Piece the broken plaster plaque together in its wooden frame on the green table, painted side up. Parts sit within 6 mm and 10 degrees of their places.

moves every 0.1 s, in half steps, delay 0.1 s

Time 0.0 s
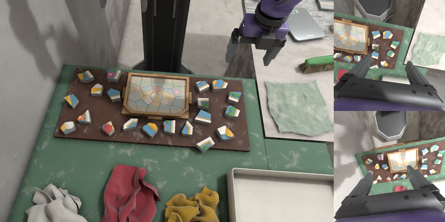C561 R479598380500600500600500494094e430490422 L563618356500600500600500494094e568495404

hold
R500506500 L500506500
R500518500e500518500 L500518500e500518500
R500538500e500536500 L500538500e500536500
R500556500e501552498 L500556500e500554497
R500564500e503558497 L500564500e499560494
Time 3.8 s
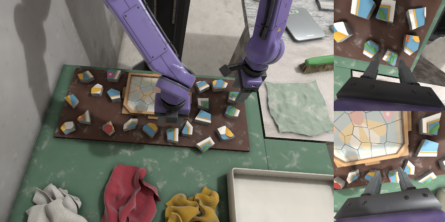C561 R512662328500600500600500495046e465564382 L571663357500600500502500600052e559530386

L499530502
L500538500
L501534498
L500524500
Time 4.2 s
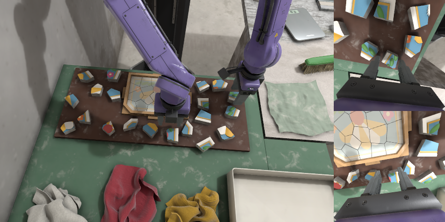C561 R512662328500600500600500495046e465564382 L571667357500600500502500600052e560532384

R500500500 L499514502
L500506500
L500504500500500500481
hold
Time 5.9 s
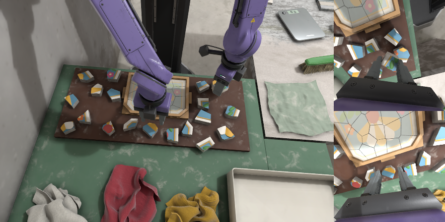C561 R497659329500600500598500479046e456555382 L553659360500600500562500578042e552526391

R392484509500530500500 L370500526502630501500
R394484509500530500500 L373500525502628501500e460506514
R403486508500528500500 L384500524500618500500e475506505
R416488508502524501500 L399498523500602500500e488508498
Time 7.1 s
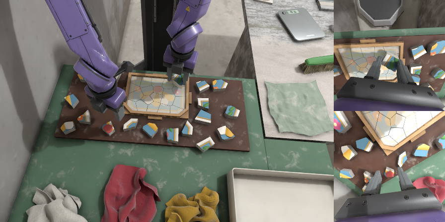C561 R468655331500600500588500453046e438543385 L519659367500600500596500472042e541527393

R499502502
R496506507503502500500
R488512518507502501500e510498500
R479520529513504500500e526496500
R468524539516508500500e540492502
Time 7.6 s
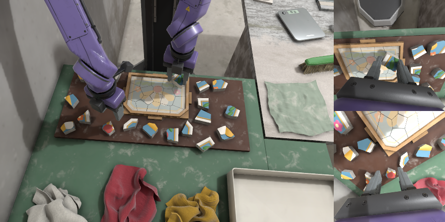C561 R467656333500600502588501453046e438543385 L519659367500600500596500472042e541527393

R457526540516512500500e549490504
R448520532513516500500e556490504
R438510519507518501500e560490505
R435498504499520502500e561488508
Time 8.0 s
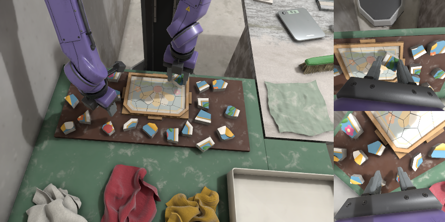C561 R460660339500599511585506447046e446542386 L519659367500600500596500472042e541527394

R433488487492520501500e559490510
R438480475486520501500e554492510
R444474467483516502500e546494510
R457474467485512503500e536496509
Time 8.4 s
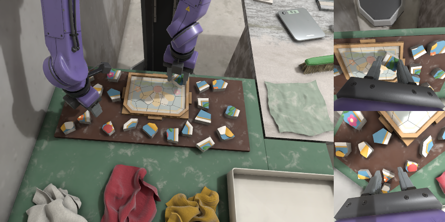C561 R448658336501600505577503437046e457540388 L519659367500600500596500472042e541527394

R471480476487508503500e526498506
R483488486
hold
R498498499
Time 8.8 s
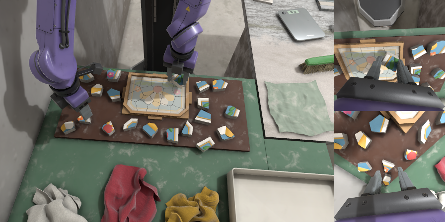C561 R445655333500600500575500434046e460539388 L519659367500600500596500472042e541527394

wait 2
L489500501500510500500
L475500505500524500500
L451500509500548500500e498510493
L432500514500570500500e497516487
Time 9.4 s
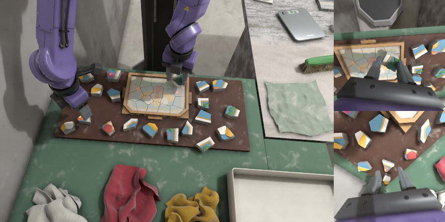C561 R445655332500600500575500434046e460539389 L517659367500600500594500467042e541528394

L410498519502590501500e503526477
L398498520502602501500e505536468
L398498520500600503500e507542467
L409500516499590502500e509546464
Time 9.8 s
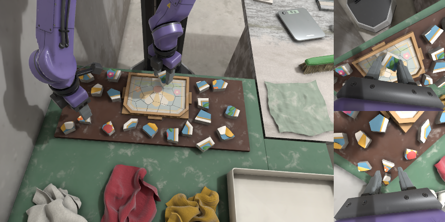C561 R445655333500600500575500434046e460539389 L504659370500600501571500429042e541531391

L433500512499568502500e508540471
L455498507499546502500
L476498504
hold
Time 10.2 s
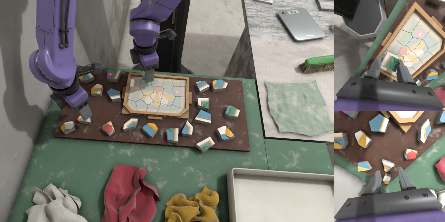C561 R445655332500600500575500434046e460539389 L492659372500600500534500406042e542538386

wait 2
L500500500500500500500
hold
R500506500
R500514500
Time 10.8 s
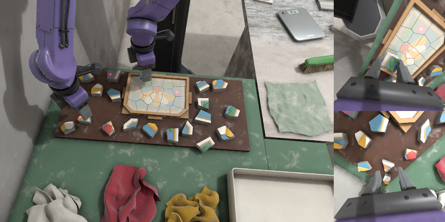C561 R445655332500600500575500434046e460539389 L491659372500600500530500405042e542538385

R500526500e485514490
R500534500e476518485
R500534500e473518486
R500528500e478514489
